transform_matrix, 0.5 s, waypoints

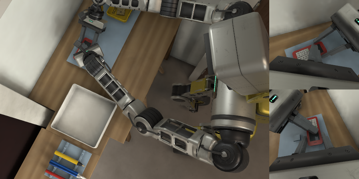R 610 -183 35, 23 70 -67, 95 -31 0, 48. L 621 -159 41, 47 -61 -64, -80 -61 -1, 0. Base. Camera 319 264 1168, 4 -23 -97, -99 -16 -1
right matrix: 0.204 0.952 0.230 0.610 0.642 -0.307 0.703 -0.183 0.739 0.004 -0.673 0.035; gripper: 0.048
left matrix: 0.381 -0.795 0.472 0.621 -0.509 -0.606 -0.611 -0.159 0.771 -0.007 -0.636 0.041; gripper: 0.000
base: 0.000 0.000 0.000

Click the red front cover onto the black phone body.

right matrix: 0.204 0.953 0.223 0.610 0.653 -0.303 0.695 -0.183 0.730 0.004 -0.684 0.034; gripper: 0.038
left matrix: 0.410 -0.792 0.452 0.615 -0.525 -0.610 -0.593 -0.149 0.746 0.005 -0.666 0.060
base: 0.001 0.001 0.000
